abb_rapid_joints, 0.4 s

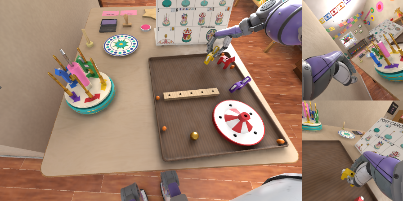R joints 106 61 -88 41 135 -67 -60, 560 -468 806, -13 22 -97, 86 51 0, 15, tips 16 33 124, 21 64 125, 4 61 125, -12 58 122. L joints 100 94 -84 108 148 -16 -66, 519 362 909, 43 -24 -87, -76 42 -50, 10, tips 15 -34 125, 21 -60 126, 4 -59 125, -12 -60 122. Torso joints 343. Base. Head -18 59. Camera 174 -21 1206, 48 -16 -86, -31 -95 0
T_ROB_R: MoveAbsJ [106.2,60.7,-88.0,40.7,134.6,-67.0,-59.9], vmax, fine, tool0;
T_ROB_R: g_MoveTo 14.5;
T_ROB_R: Set_thumb [16.1,32.8,124.2];
T_ROB_R: Set_index [21.0,63.6,125.1];
T_ROB_R: Set_middle [3.8,61.1,125.3];
T_ROB_R: Set_ring [-12.4,58.1,121.8];
T_ROB_L: MoveAbsJ [100.3,94.3,-84.3,107.8,147.6,-16.1,-66.2], vmax, fine, tool0;
T_ROB_L: g_MoveTo 10.2;
T_ROB_L: Set_thumb [14.7,-34.2,124.5];
T_ROB_L: Set_index [21.0,-59.5,125.7];
T_ROB_L: Set_middle [4.1,-59.3,125.0];
T_ROB_L: Set_ring [-12.4,-60.3,121.7];
Set_torso [342.6];
Set_base [0.0,0.0,0.0];
Set_head [-18.2,59.3];

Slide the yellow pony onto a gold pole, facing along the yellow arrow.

T_ROB_R: MoveAbsJ [111.0,63.9,-90.8,57.4,130.8,-64.2,-53.1], vmax, fine, tool0;
T_ROB_R: g_MoveTo 0.1;
T_ROB_R: Set_thumb [15.3,53.8,116.2];
T_ROB_R: Set_index [20.2,52.5,121.6];
T_ROB_R: Set_middle [4.0,54.4,122.5];
T_ROB_R: Set_ring [-12.5,54.5,120.3];
T_ROB_L: MoveAbsJ [100.3,94.4,-84.0,107.8,147.2,-16.2,-65.7], vmax, fine, tool0;
T_ROB_L: g_MoveTo 10.5;
T_ROB_L: Set_thumb [14.6,-33.9,124.3];
T_ROB_L: Set_index [21.0,-59.7,125.7];
T_ROB_L: Set_middle [4.1,-59.6,125.0];
T_ROB_L: Set_ring [-12.5,-60.7,121.8];
Set_torso [341.1];
Set_base [-0.1,-0.1,0.0];
